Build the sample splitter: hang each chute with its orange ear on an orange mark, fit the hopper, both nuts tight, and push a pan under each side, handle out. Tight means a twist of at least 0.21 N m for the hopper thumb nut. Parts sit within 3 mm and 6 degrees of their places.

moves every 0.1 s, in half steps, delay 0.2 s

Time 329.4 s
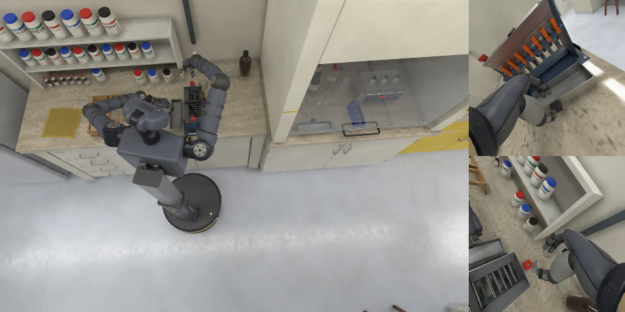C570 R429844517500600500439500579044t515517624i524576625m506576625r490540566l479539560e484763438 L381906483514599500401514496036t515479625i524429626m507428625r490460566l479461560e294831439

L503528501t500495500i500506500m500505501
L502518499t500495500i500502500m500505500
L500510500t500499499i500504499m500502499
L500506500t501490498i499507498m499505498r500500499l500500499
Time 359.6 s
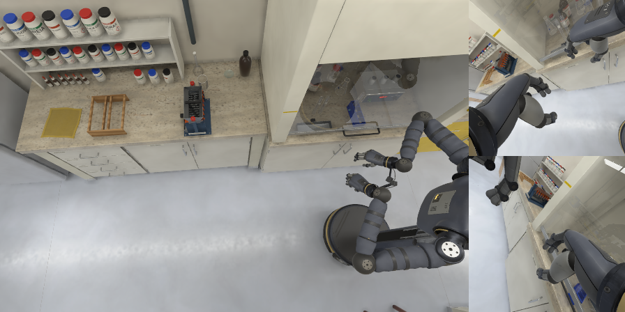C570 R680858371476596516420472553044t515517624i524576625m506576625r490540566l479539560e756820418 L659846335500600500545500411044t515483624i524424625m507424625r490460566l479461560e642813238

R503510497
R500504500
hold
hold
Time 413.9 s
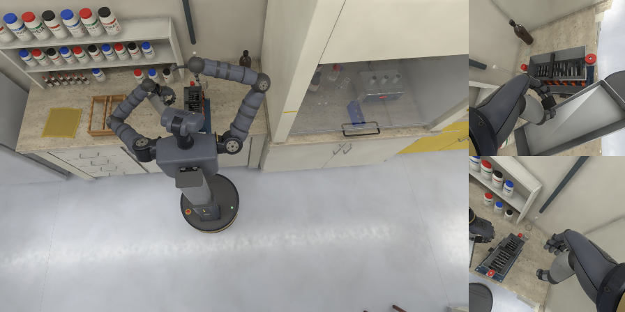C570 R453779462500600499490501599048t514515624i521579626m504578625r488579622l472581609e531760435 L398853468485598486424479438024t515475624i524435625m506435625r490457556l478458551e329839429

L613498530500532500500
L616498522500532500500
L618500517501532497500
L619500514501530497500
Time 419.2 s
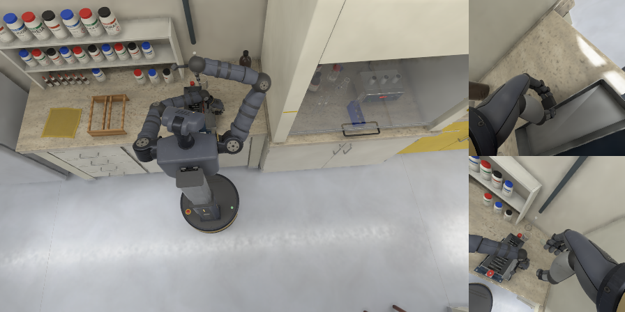C570 R454779463500600500490500600048t514515624i521579626m504578625r488579622l472581609e531759435 L468914485482598499402482489024t515474624i524435626m507435625r490457556l478458551e384844450

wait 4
L495500498
L495500498500504500500
L493500499
L491500500499504498500
hold
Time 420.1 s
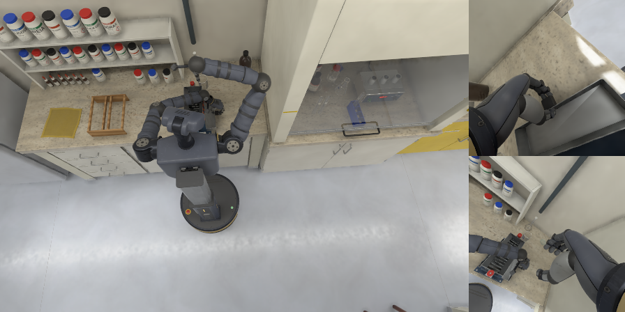C570 R454779463500600500490500599048t514515624i521579626m504578625r488579622l472581609e531760435 L468914485482598500402482490024t515474624i524435626m507435625r490457556l478458551e384845450

L489502501
hold
hold
L494500501t502487497i499507498m500505498
L499498498t500501500i500501500m500501500
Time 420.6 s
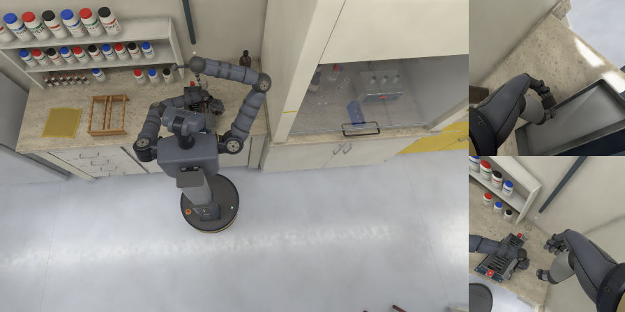C570 R454779462500600500490500600048t514515624i521579626m504578625r488579622l472581609e531759435 L468914485483599500402483492024t515474624i524435626m507435625r490457556l478458551e383845449

R493500499 L497496499499500503500t500501500i500498500m500499500
L493496499499500507500t500502500i500497500m500497500
L490492502498500514500t500502500i500496500m500496500
L489490501498500519500t500507500i500492500m500492500r500501502l500501501
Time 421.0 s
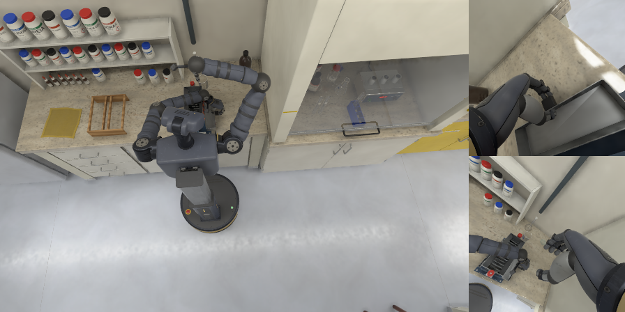C570 R453779462500600500490500599048t514515624i521579626m504578625r488579622l472581609e531760435 L468913485483598499402483492028t515477625i524434626m507434626r490457556l478458551e384845450

L484492499499500522500i499491500m499491500r500503503l501502505e520488504
L478496499497500523500i499494500m499494500r500501505l501501504e518496501
L475496498497500523500t500501500r500501503l501502504e518496501
L472496497497500523500i500501499r500500502l501501504
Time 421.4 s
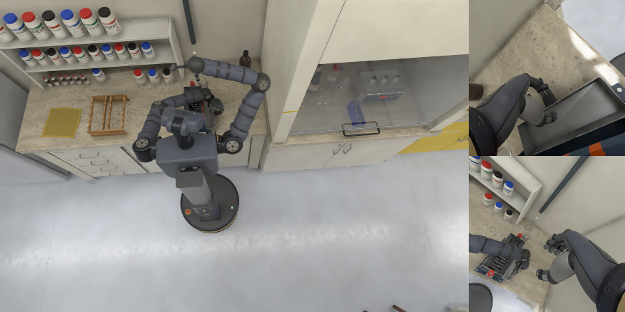C570 R453779462500600500490500599048t514515624i521579626m504578625r488579622l472581609e531760435 L464912485468595498405468492044t515483625i524423626m506423626r490459558l478460554e387842451

L475496498498500521500m500501499r500500502l500500504
L479496498499500518500r500500502e511498499
L486498498499500512500m500501500r500500502l500500502e505506498
L490500498499500507500r500500502e503508497
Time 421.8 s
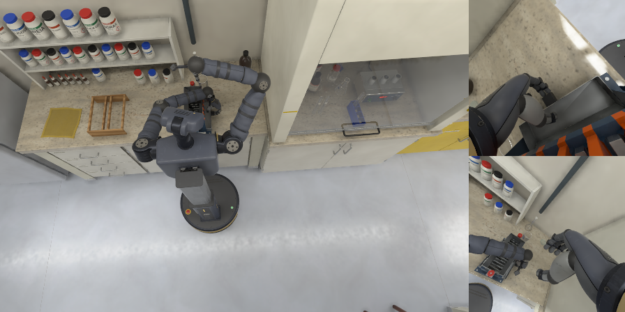C570 R453779462500600500490500599048t514515624i521579626m504578625r488579622l472581609e531759435 L458911485454589496412454493045t515483625i524423625m506423625r490459562l478461558e391840451

Lr500500502
Lr500500502
hold
Li500501501r500501501
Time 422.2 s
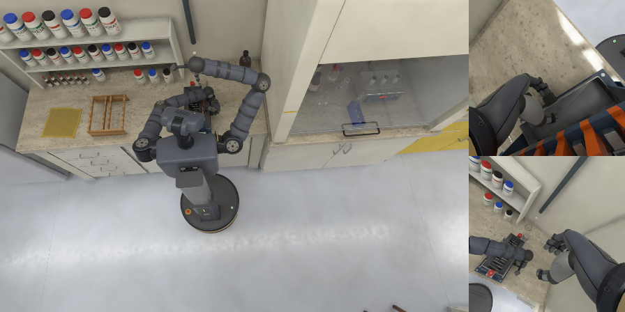C570 R453779462500600500490500599048t514515624i521579626m504578625r488579622l472581609e531759435 L457910484450587496414450493045t515483625i524423625m506423625r490459565l478461560e392841450

hold
L504498500501500497500
L509496500502500495500
L518490501502500495500
L527480501500500496500
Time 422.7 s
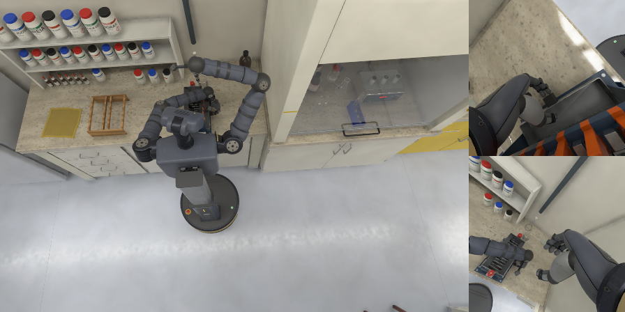C570 R453779462500600500490500599048t514515624i521579626m504578625r488579622l472581609e531759435 L457910484451587496413451493045t515483625i524424626m506424625r490460566l478461560e392841450

L531470501499500498500
L529466502500500504500
L522470501501500506500
L515480500500500504500
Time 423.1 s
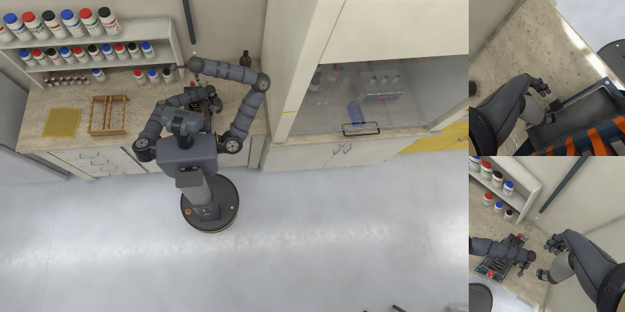C570 R453779462500600500490500599048t514515624i521579626m504578625r488579622l472581609e531759435 L463906485453588496412453493045t515483625i524424626m506424625r490460566l478461560e395840451

L506490499
hold
hold
hold
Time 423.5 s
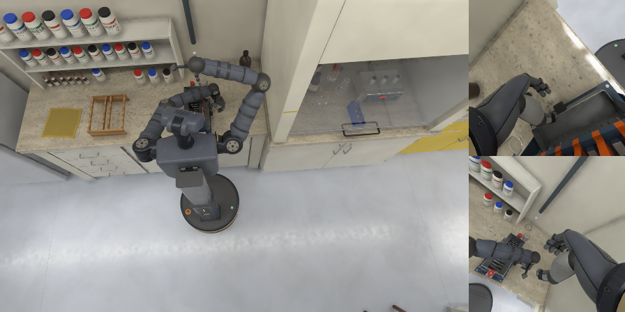C570 R453779462500600500490500599048t514515624i521579626m504578625r488579622l472581609e531759435 L465902485450587496414450493045t515483625i524424626m506424625r490460566l478461560e399837451

hold
hold
hold
hold
L505492498t500504500i500496500m500496500
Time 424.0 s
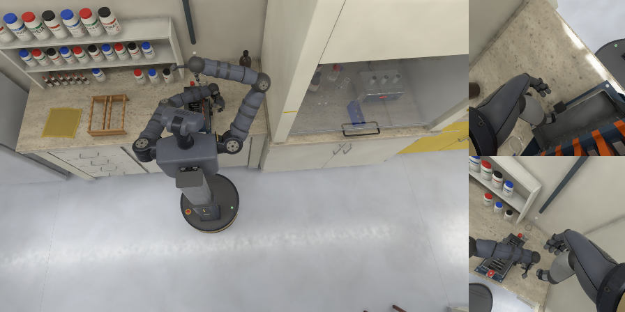C570 R453779462500600500490500599048t514515624i521579626m504578625r488579622l472581609e531759435 L465902485450587496414450493045t515483625i524424626m506424625r490460566l478461560e399837451

L514482492
L530468480
L541454470
L549448467
L545448468
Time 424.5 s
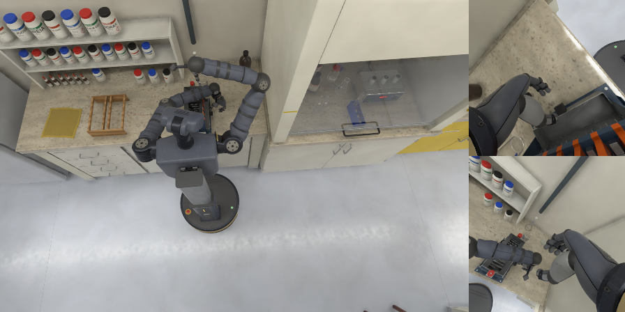C570 R453779462500600500490500599048t514515624i521579626m504578625r488579622l472581609e531759435 L468898483450587496414450493052t515486625i524420626m506420625r490460566l478461560e401836451

L533462476
L520476486
L508490494
hold
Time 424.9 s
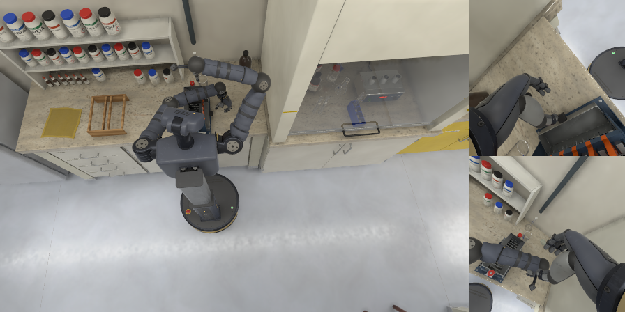C570 R453779462500600500490500599048t514515624i521579626m504578625r488579622l472581609e531759435 L478888477450587497414450493052t515487625i524420626m506420625r490460566l478461560e407831451

L500500500
hold
hold
hold
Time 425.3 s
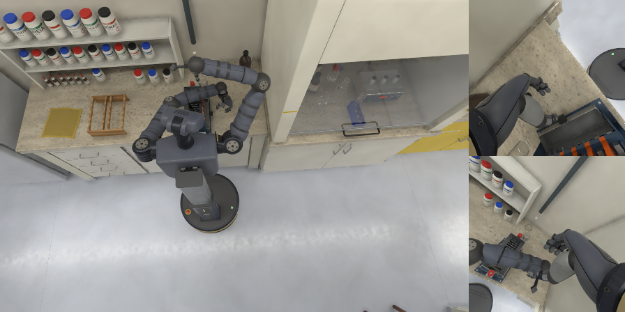C570 R453779462500600500490500599048t514515624i521579626m504578625r488579622l472581609e531759435 L479887476450587496414450493052t515487625i524420626m506420625r490460566l478461560e408830450

hold
hold
hold
hold
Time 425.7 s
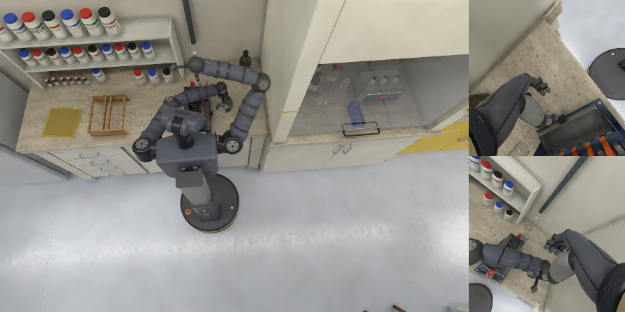C570 R453779462500600500490500599048t514515624i521579626m504578625r488579622l472581609e531759435 L479887476450587496414450493052t515487625i524420626m506420625r490460566l478461560e408830450

hold
hold
hold
hold
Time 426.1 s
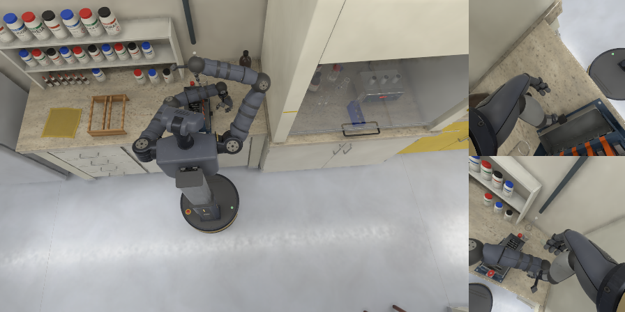C570 R453779462500600500490500599048t514515624i521579626m504578625r488579622l472581609e531759435 L479887476450587496414450493052t515487625i524420626m506420625r490460566l478461560e408830450

done
